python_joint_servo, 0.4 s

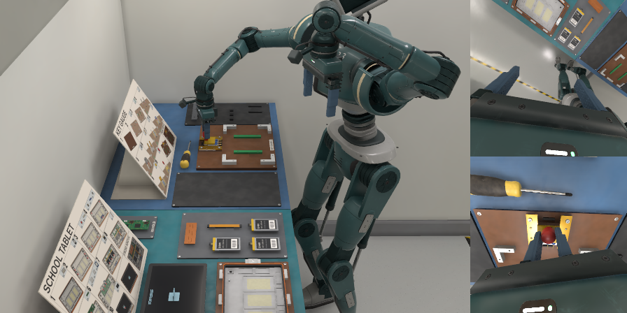R joints 59 62 -81 96 73 -73 40, 435 -343 60, 0 0 -100, -8 -100 0, 26. L joints 160 61 -126 93 -58 115 -151, 359 379 521, 0 0 -100, 0 -100 0, 110. Torso joints 472. Base. Camera 960 1428 1109, -29 -80 -53, -94 34 0
right.servo_j([1.027, 1.081, -1.412, 1.677, 1.280, -1.279, 0.699])
right.gripper.move(0.026)
left.servo_j([2.787, 1.067, -2.207, 1.627, -1.014, 2.013, -2.636])
left.gripper.move(0.110)
torso.move(0.472)
base.move(0.000, 0.000, 0.000)

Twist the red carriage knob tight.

right.servo_j([0.973, 1.077, -1.342, 1.677, 1.259, -1.302, 1.601])
right.gripper.move(0.000)
left.servo_j([2.787, 1.068, -2.207, 1.628, -1.014, 2.013, -2.636])
